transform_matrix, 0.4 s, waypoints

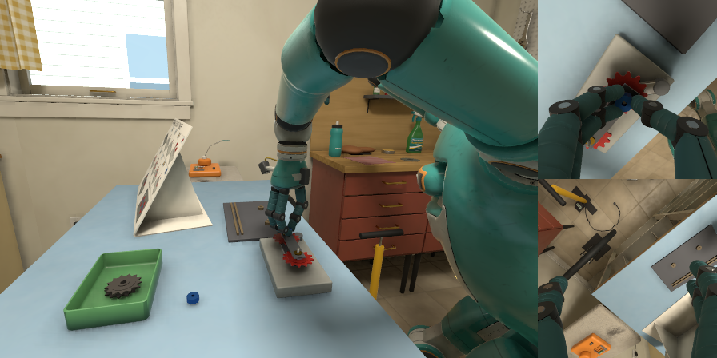R 478 -167 341, 0 0 -100, 0 100 0, 126, tips 0 -75 146, 12 74 147, -12 74 147. L 432 221 72, 0 0 -100, -34 -94 0, 6, tips 0 12 144, 12 -11 146, -12 -12 145. Base. Camera 253 725 318, 40 -88 -26, -91 -42 3
right matrix: -1.000 0.000 0.003 0.478 0.000 1.000 0.002 -0.167 -0.003 0.002 -1.000 0.341; gripper: 0.126; thumb: 0.000 -0.075 0.146; index: 0.012 0.074 0.147; middle: -0.012 0.074 0.147
left matrix: 0.939 -0.344 0.005 0.432 -0.344 -0.939 -0.002 0.221 0.005 0.000 -1.000 0.072; gripper: 0.006; thumb: 0.000 0.012 0.144; index: 0.012 -0.011 0.146; middle: -0.012 -0.012 0.145
base: 0.000 0.000 0.000

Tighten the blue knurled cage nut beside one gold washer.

left matrix: 0.453 -0.892 0.009 0.431 -0.892 -0.453 -0.005 0.223 0.009 -0.006 -1.000 0.073; gripper: 0.000; thumb: 0.000 -0.021 0.121; index: 0.012 0.016 0.131; middle: -0.012 0.014 0.131
